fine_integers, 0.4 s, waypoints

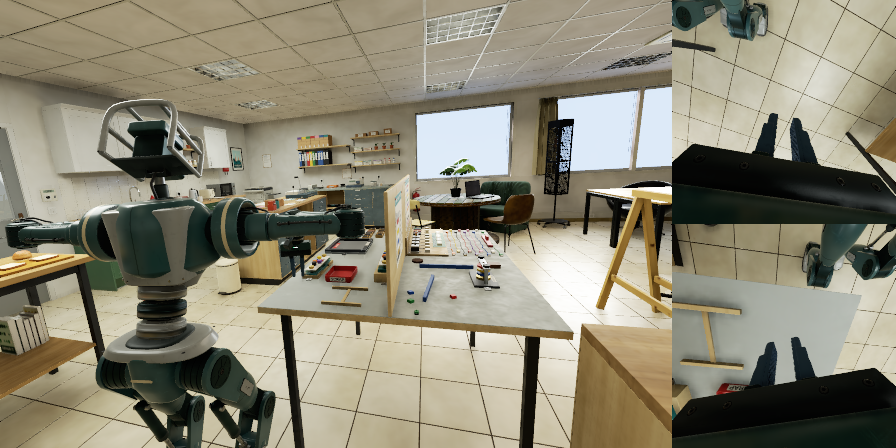R 280 -310 112, 0 0 -100, -20 98 0, 22. L 301 380 112, 0 0 -100, -2 100 0, 19. Base. Camera -755 -632 492, 97 15 -19, 14 -99 -7
28047,-31014,11172,3171,-31237,-7,2166,30113,37964,11241,-379,31369,5,1897,0,0,0

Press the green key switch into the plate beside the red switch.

28024,-30996,11165,2974,-31249,-60,2166,30059,37969,11263,-393,31358,-11,1897,-364,-646,-38
